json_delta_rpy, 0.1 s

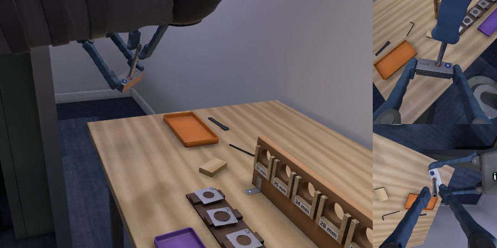R 604 -43 305, 4 47 -88, -16 87 46, 21. L 606 14 231, 29 -54 -79, -95 -26 -17, 79. Camera 91 -671 471, 67 62 -40, 69 -72 4

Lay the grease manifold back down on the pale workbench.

{"right": {"position": {"x": 0.2, "y": 0.2, "z": 0.4}, "rotation": {"roll": 0.0, "pitch": 0.4, "yaw": -0.9}, "grip": 0.20}, "left": {"grip": 0.56}}
